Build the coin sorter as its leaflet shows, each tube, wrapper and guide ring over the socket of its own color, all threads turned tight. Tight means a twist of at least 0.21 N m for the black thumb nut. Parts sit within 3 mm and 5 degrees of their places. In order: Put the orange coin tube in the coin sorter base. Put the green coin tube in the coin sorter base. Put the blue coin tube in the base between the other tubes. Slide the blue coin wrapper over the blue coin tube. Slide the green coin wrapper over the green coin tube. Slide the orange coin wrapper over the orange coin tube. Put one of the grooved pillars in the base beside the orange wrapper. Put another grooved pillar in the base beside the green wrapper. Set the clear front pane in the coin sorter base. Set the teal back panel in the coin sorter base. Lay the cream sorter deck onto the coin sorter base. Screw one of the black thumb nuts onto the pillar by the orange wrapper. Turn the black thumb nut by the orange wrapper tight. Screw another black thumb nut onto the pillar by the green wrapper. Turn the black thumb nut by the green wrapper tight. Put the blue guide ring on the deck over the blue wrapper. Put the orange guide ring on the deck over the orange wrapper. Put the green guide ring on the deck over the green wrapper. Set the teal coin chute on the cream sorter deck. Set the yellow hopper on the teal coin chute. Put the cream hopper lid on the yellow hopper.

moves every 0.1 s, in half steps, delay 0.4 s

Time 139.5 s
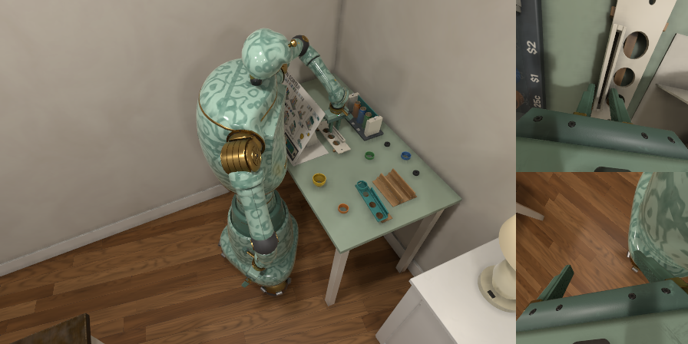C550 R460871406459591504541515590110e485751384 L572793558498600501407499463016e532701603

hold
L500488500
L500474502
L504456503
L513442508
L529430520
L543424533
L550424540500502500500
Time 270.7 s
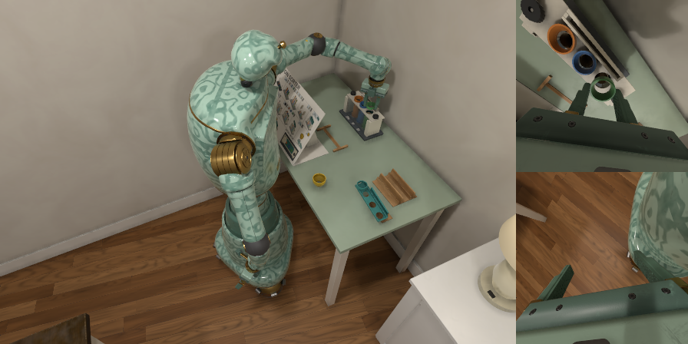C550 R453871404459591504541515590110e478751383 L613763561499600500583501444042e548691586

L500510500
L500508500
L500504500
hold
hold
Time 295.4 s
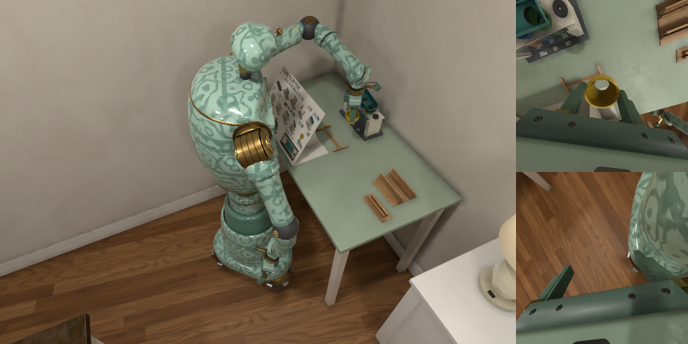C550 R473871410460591491513515598110e504751397 L584746532501600501479501402057e539670582

L529480602502498498500
L526484604502498498500
L524488608e482502519
L522494607502498498500
L519498603502496498500
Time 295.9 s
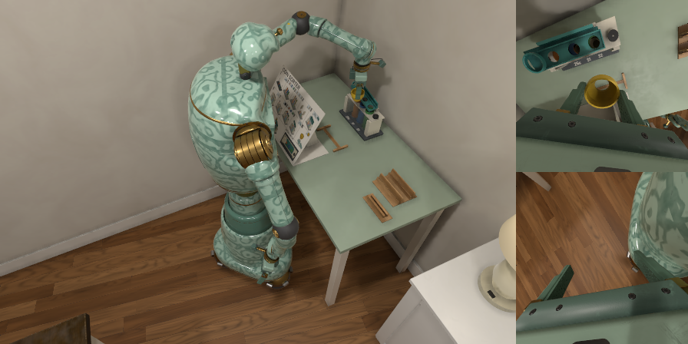C550 R473871410460591491513515598110e504751397 L594738559502600500481501402057e532669593

L514508584
L510514561
L505510531
hold
hold
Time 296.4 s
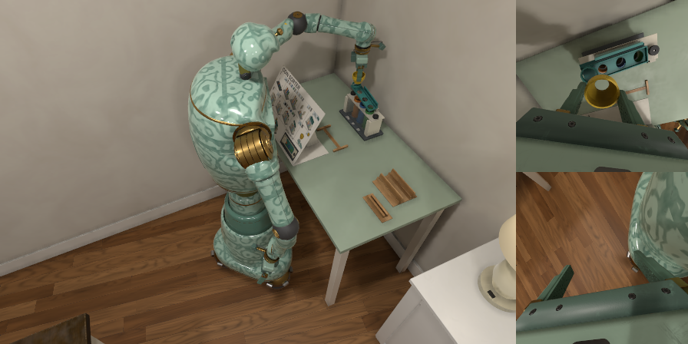C550 R473871410460591491513515598110e504751397 L600736588502600501484501401057e528672598

hold
hold
hold
L498500498
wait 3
L498510498
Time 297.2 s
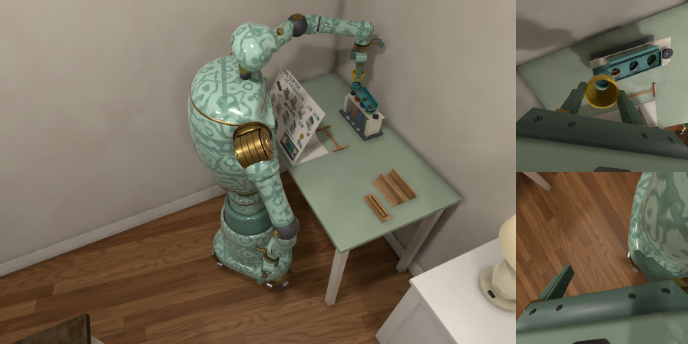C550 R473871410460591491513515598110e504751397 L601738594503600501484502401057e528674598

L499520496
L499522496
L500520498
L500516500
L500510500
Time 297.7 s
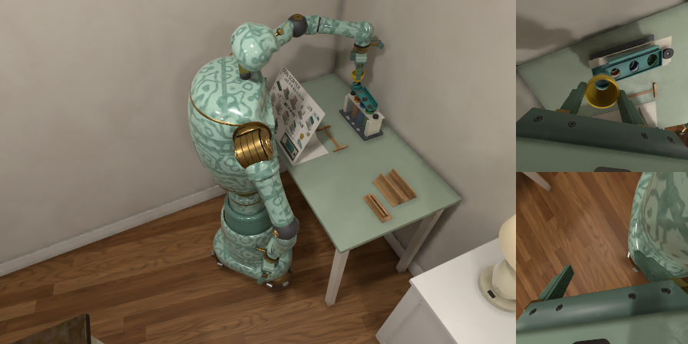C550 R473871410460591491513515598110e504751397 L601740593502600501484502401057e528675598

L500506500
L500506502
L500508502
L500508500
hold
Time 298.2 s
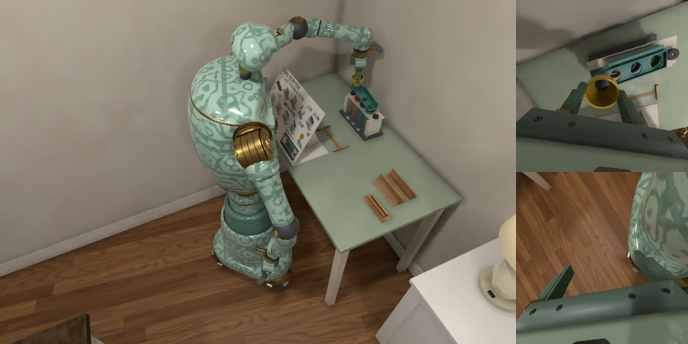C550 R473871410460591491513515598110e504751397 L601744593502600501484502401057e529677598

hold
L500502500500500500512
hold
hold
hold
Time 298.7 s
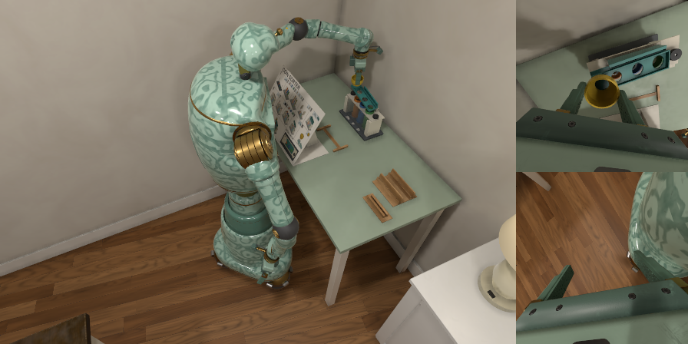C550 R473871410460591491513515598110e504751397 L601746593503600501484502401057e529678598

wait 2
L498480498
L496462501
L483456517
L467460537500502500500
L447476558e450482544
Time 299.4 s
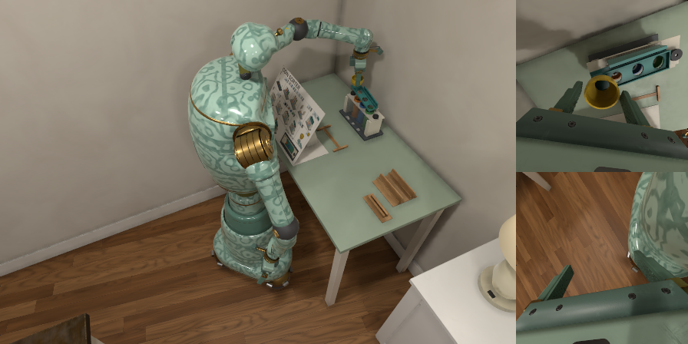C550 R473871410460591491513515598110e504751397 L601746593502600501484502401069e529678598

L435494570500502502500
L428512573500504502500
L425526568
L424538562500502502500
L423546556500502502468
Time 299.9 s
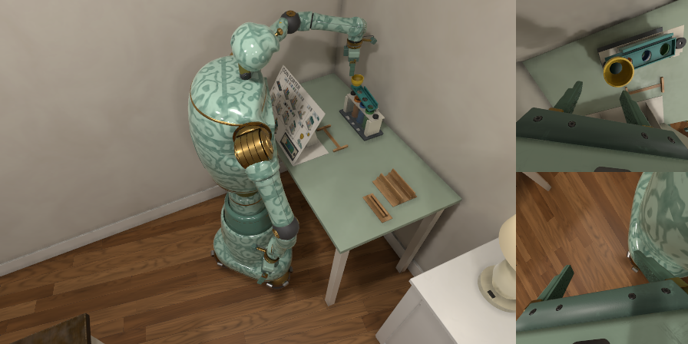C550 R473871410460591491513515598110e504751397 L592737602503600501483502402069e521673605

L425552548500504502500
L424556541500504502500
L422558537
L421560535500502502500
L420560531500504502500
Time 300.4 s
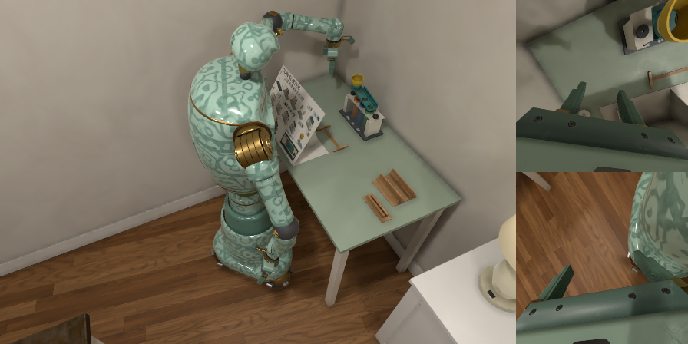C550 R473871410460591491513515598110e504751397 L572746619502600501480501402042e502677616

L420560529
L418558528500502502500
L418558526500504502500
L419558524
L416556526500502500500
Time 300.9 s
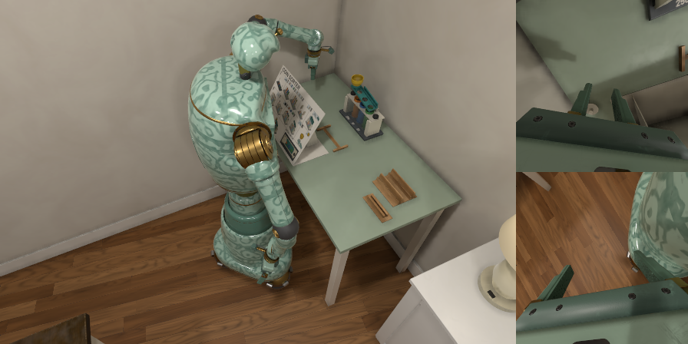C550 R473871410460591491513515598110e504751397 L550763629500600500477500403037e484683621

L414552526500502500500
L415552524
L428544520
L445532515
L470516509
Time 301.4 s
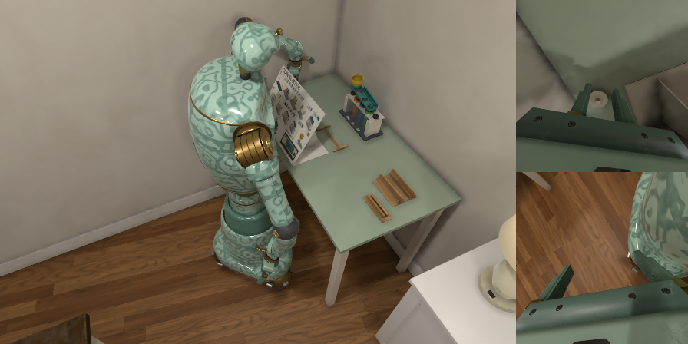C550 R473871410460591491513515598110e504751397 L527779636500600500475500403037e470684622

hold
hold
hold
hold
L497514493
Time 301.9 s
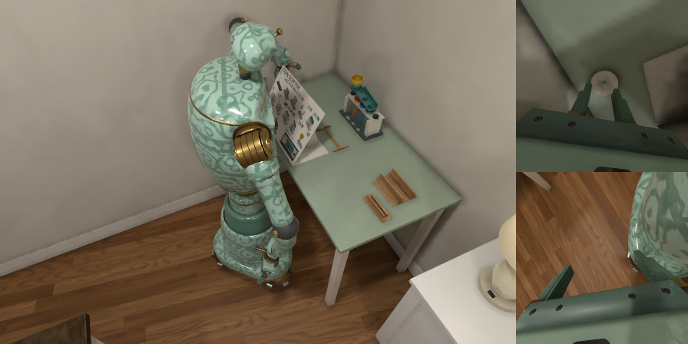C550 R473871410460591491513515598110e504751397 L513788640500600500474500403037e464684622

L496528489500502502500
L497534493
L500530498500500500500
L498518500
hold
hold
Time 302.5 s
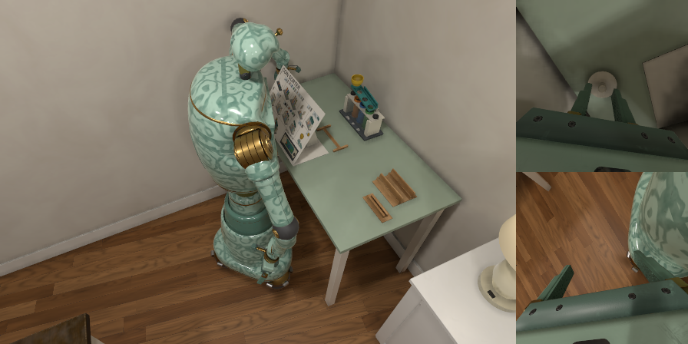C550 R473871410460591491513515598110e504751397 L512792639499600500474499404037e465685622

L500498500500500500489
hold
hold
hold
L500500500500500500482
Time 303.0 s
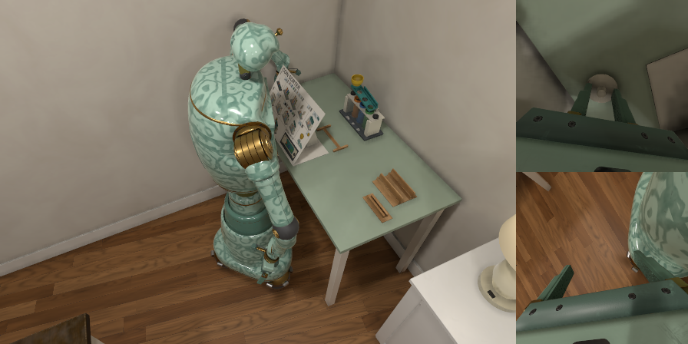C550 R473871410460591491513515598110e504751397 L512795639499600500474499403037e469686622

hold
hold
hold
hold
hold
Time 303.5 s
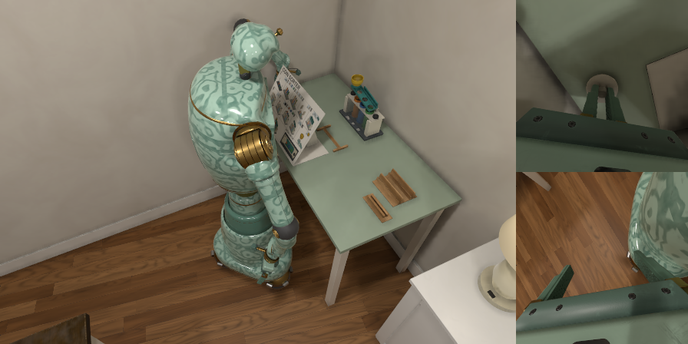C550 R473871410460591491513515598110e504751397 L512795639499600500474499403014e469686622

L500494500
L502484500
L514464498
L531444495500504500500
L550430491500510500500
L564422485500516500500
L571420480500518500500
L575422475500518498500
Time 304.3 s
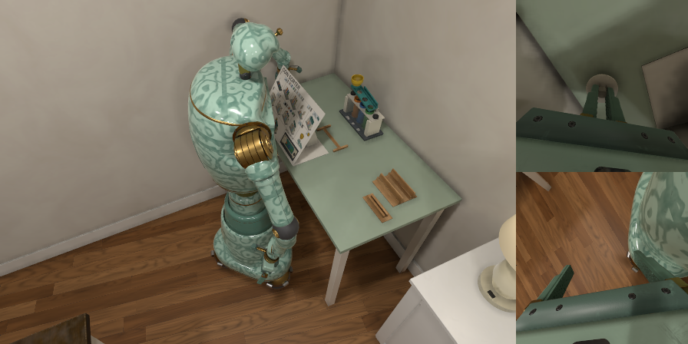C550 R473871410460591491513515598110e504751397 L515790639499600500474500404014e467685622

L577424469500520498500
L575426466500520500500
L576428460500520500500
L575430456500520500500
L575434454500518500500
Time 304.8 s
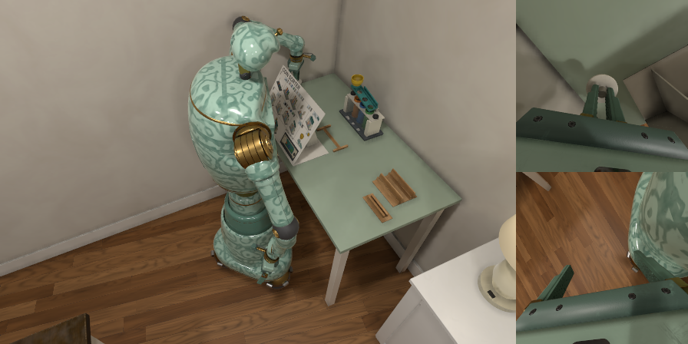C550 R473871410460591491513515598110e504751397 L533769634500600500459500409014e468683622

L575436452500518500500
L576440448500518498500e569482490
L576444446500518498500
L579446443500520498500
L579454441500520500500
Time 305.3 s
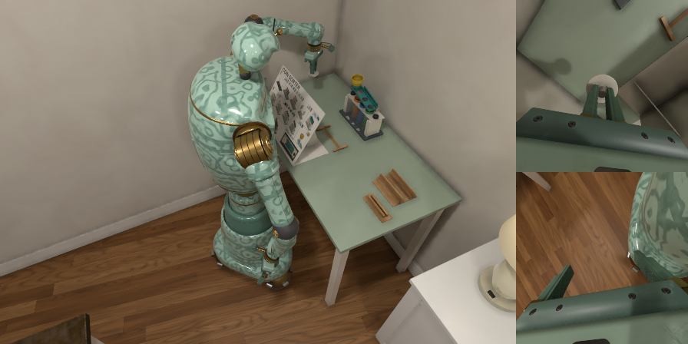C550 R473871410460591491513515598110e504751397 L554749623500600501442501418014e481683622

L582462439500518500500
L586468438500518498500
L588480440500520498500
L587494444500518498500
L577508457500512498500
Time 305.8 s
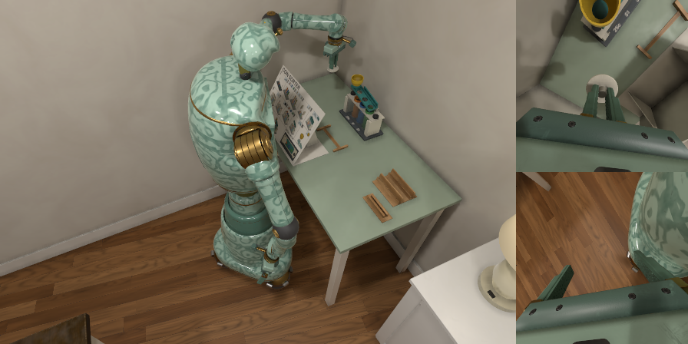C550 R473871410460591491513515598110e504751397 L575735607500600501428501430014e501678617

L560518472502508498500
L533514487
hold
hold
hold
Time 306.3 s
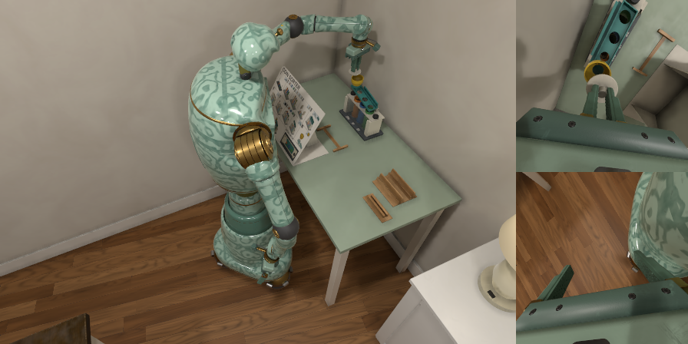C550 R473872410460591491513515598110e504751397 L598733593501600500419501442014e524677602

hold
hold
hold
L499500504
hold
hold
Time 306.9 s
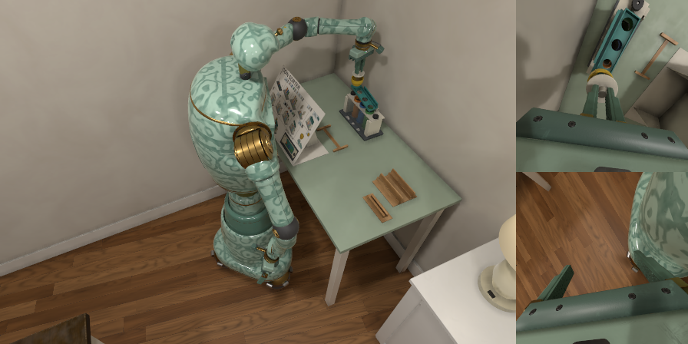C550 R473871410460591491513515598110e504751397 L601734592501600501418502443014e528678598

L498498498
hold
L500508502
L499524504
L499530504
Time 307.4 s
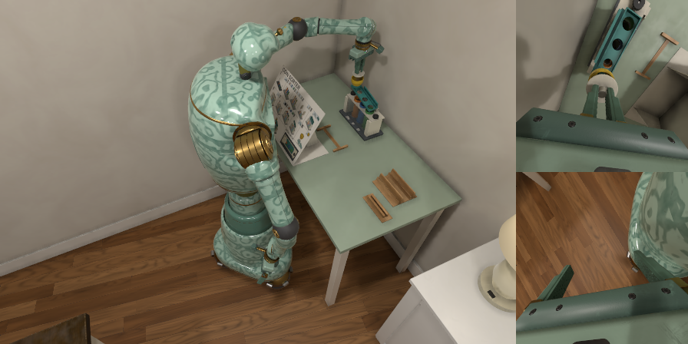C550 R473871410460591491513515598110e504751397 L601734593501600501418502443014e528678598

L500520502
L500512500
L498510500
L498508500
hold
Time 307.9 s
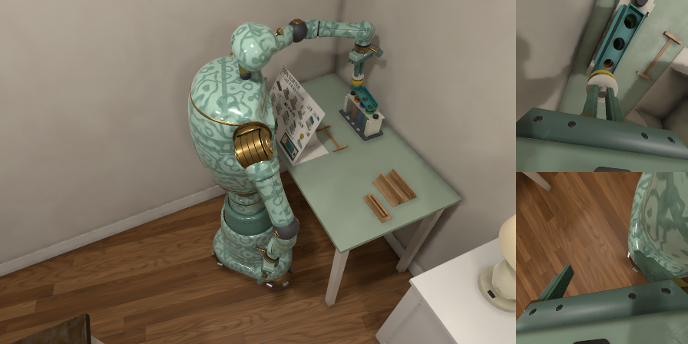C550 R473871410460591491513515598110e504751397 L601739593501600501418502443014e528680598

hold
hold
hold
L500500500500500500510
hold
hold
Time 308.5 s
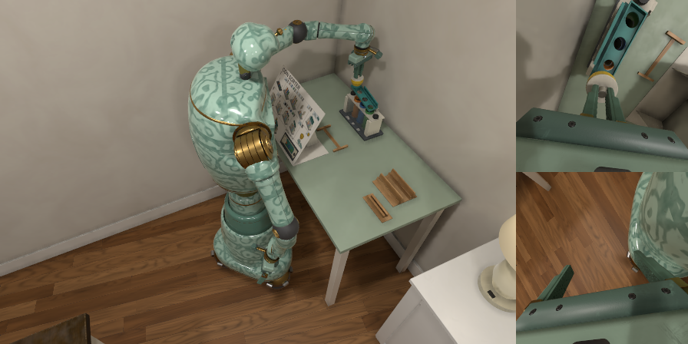C550 R473871410460591491513515598110e504751397 L601741593502600501418502443014e528682598

hold
L500498500
L504498501500500498500
L508498501
L508498499
L506498499
L500500500
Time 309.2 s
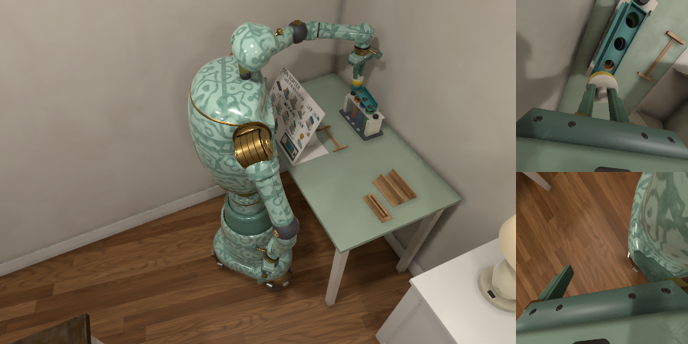C550 R473871410460591491513515598110e504751397 L601741593502600501418502443024e528682598

L496500501
L496500501
L496498499
hold
hold
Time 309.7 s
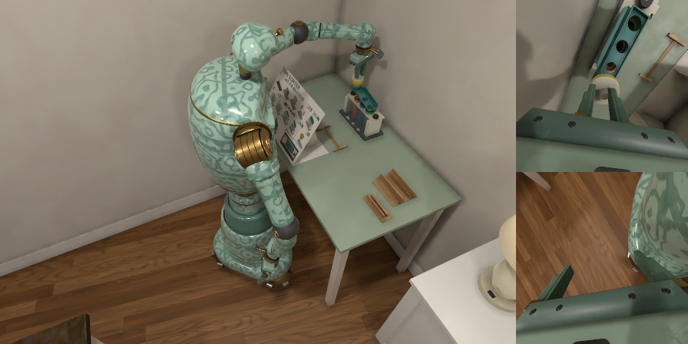C550 R473872410460591491513515598110e504751397 L603741593502600501418503443024e529682597

hold
L500482500
L496464499500500500540
L483458493500500500540
L466458488500500500528e471474527
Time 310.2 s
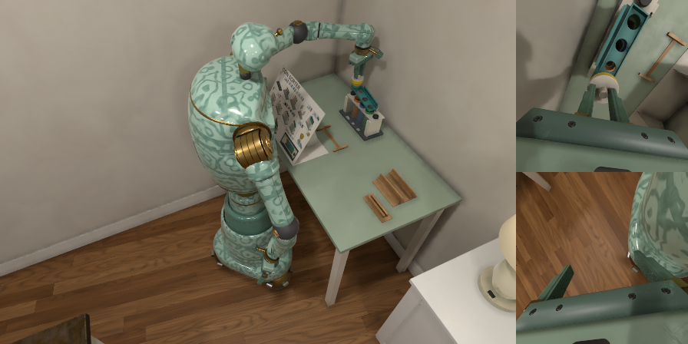C550 R473871410460591491513515598110e504751397 L602741593502600501418503443024e529682598

L447456481e457470537
L437454477e455472537
L441460478e458480531
L454470484e470486521
L475484492e482490511
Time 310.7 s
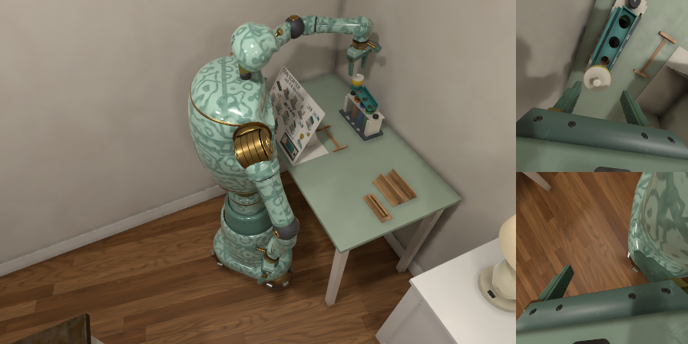C550 R473872410460591491513515598110e504751397 L597732591503600502418503443070e525677601

L492494497
hold
hold
hold
hold
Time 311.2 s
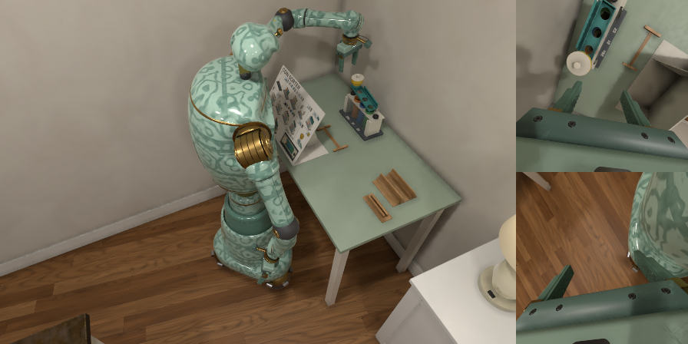C550 R473871410460591491513515598110e504751397 L585724587503600502418503443070e516672609

hold
hold
hold
hold
hold
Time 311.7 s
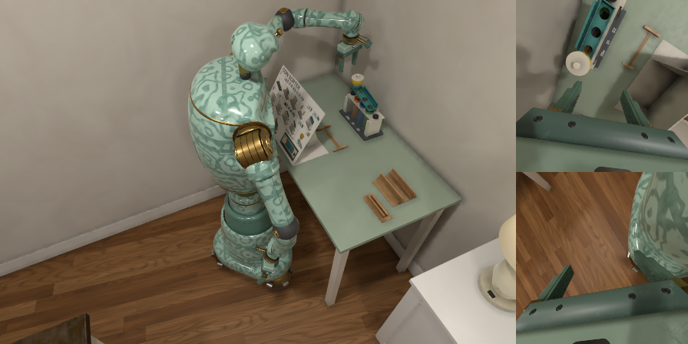C550 R473871410460591491513515598110e504751397 L585724587502600502418503443070e516672608

hold
hold
hold
hold
hold
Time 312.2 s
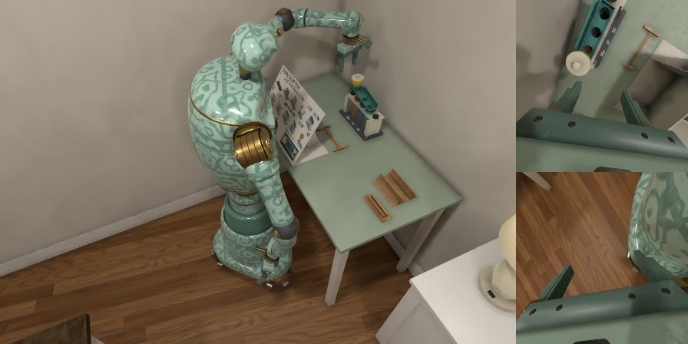C550 R473871410460591491513515598110e504751397 L585724587502600502418503443070e516672608

done
